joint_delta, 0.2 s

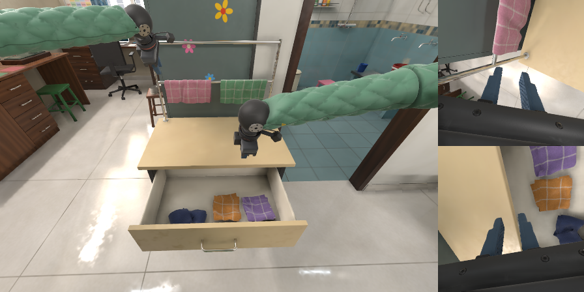R joints 106 41 -110 129 -108 73 0, 646 -91 922, 35 2 -94, -94 -3 -35, 24. L joints 113 45 -104 95 78 -69 -36, 941 259 1136, 58 2 -82, -82 -2 -58, 28. Torso joints 592. Base. Head 0 39. Camera 149 1 1361, 77 0 -64, 0 -100 0

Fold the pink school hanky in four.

R513477514469498504493500 L496498499496494506501500 B500500500
